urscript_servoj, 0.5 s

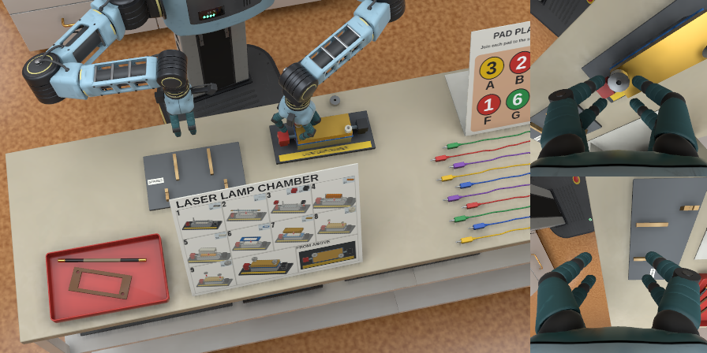R joints 100 62 -78 129 -73 103 -98, 350 -200 937, 0 0 -100, 98 -21 0, 70, tips 19 -43 131, 19 43 131, -19 43 131, -19 -43 131. L joints 105 26 -97 96 -76 88 114, 458 55 892, 0 0 -100, 70 71 0, 34, tips 18 25 131, 19 -25 131, -19 -25 131, -19 25 131. Torso joints 562. Base. Camera 1239 -310 2625, -36 13 -92, 36 93 -1
servoj([1.7489, 1.0890, -1.3644, 2.2596, -1.2744, 1.7922, -1.7174]) # right
rq_move(95) # right
set_thumb([0.019, -0.043, 0.131]) # right
set_index([0.019, 0.043, 0.131]) # right
set_middle([-0.019, 0.043, 0.131]) # right
set_ring([-0.019, -0.043, 0.131]) # right
servoj([1.8369, 0.4480, -1.6913, 1.6694, -1.3323, 1.5445, 1.9941]) # left
rq_move(177) # left
set_thumb([0.018, 0.025, 0.131]) # left
set_index([0.019, -0.025, 0.131]) # left
set_middle([-0.019, -0.025, 0.131]) # left
set_ring([-0.019, 0.025, 0.131]) # left
set_torso([0.562])
set_base([0.000, 0.000, 0.0000])

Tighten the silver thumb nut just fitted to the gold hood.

set_ring([-0.019, -0.044, 0.131]) # right
servoj([1.8778, 0.4829, -1.7444, 1.6745, -1.3025, 1.5164, 2.8569]) # left
rq_move(176) # left
set_base([0.000, 0.000, 0.0003])
